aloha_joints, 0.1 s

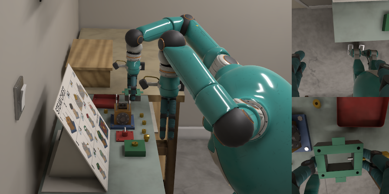R joints 141 92 -101 117 108 -88 135, 449 -297 75, 0 -4 -100, 11 -99 4, 74, tips 0 -47 146, 12 44 147, -12 44 147. L joints 143 106 -67 125 -48 113 -30, 316 309 220, 0 -1 -100, 0 -100 1, 126, tips 0 75 145, 12 -74 147, -12 -74 147. Torso joints 352. Camera 350 1574 792, 2 -93 -36, -100 -4 4
[2.489, 1.851, -1.173, 2.182, -0.845, 1.979, -0.519, 1.00, 0.000, 0.075, 0.145, 0.012, -0.074, 0.147, -0.012, -0.074, 0.147, 2.465, 1.614, -1.764, 2.049, 1.891, -1.530, 2.349, 0.59, 0.000, -0.047, 0.146, 0.012, 0.044, 0.147, -0.012, 0.044, 0.147, 0.352]

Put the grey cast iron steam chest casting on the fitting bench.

[2.488, 1.853, -1.173, 2.183, -0.845, 1.979, -0.521, 1.00, 0.000, 0.075, 0.145, 0.012, -0.074, 0.147, -0.012, -0.074, 0.147, 2.394, 1.658, -1.785, 2.107, 1.823, -1.462, 2.348, 0.47, 0.000, -0.018, 0.141, 0.012, 0.022, 0.143, -0.012, 0.023, 0.144, 0.352]
